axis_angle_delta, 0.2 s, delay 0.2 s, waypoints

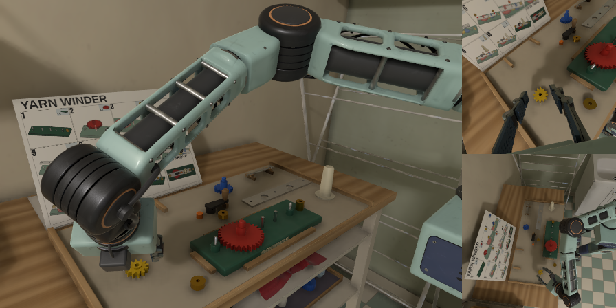R 444 398 62, 54 -36 -76, -55 -83 0, 56. Base. Camera -2 589 416, 70 -63 -34, -66 -75 4

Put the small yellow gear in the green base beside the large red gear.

position: 0.2 -0.3 -0.9; rotation: 0.75 0.10 0.65 0.1
